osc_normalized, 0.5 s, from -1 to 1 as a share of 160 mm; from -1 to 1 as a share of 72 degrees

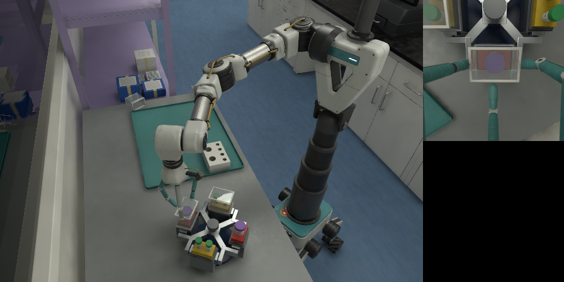R 726 -91 172, -2 5 -100, 100 1 -2, 62, tips 0 -47 199, 42 27 199, -13 7 195. Base. Camera 1093 471 1054, -50 -56 -66, -75 66 1

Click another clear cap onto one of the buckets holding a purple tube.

[-0.005, 0.001, 0.000, 0.000, 0.000, 0.000, 0.47, 0.000, 0.000, 0.000, 0.000, 0.000, 0.000, 0.000, 0.000, 0.000, 0.000, 0.000, 0.000]
